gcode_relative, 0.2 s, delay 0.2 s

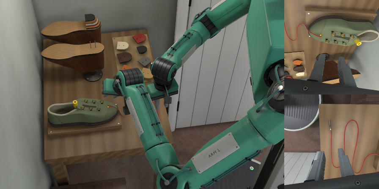R 410 -80 135, 0 0 -100, 91 41 0, 26. L 602 -39 232, 40 -35 -85, 91 22 34, 26. Base. Camera 414 937 1450, 5 -63 -78, -100 -8 0

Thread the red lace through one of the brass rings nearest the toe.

T1 G91 G1 X-0.4 Y3.7 Z-14.5
T2 G91 G1 X3.7 Y-3.8 Z-15.2
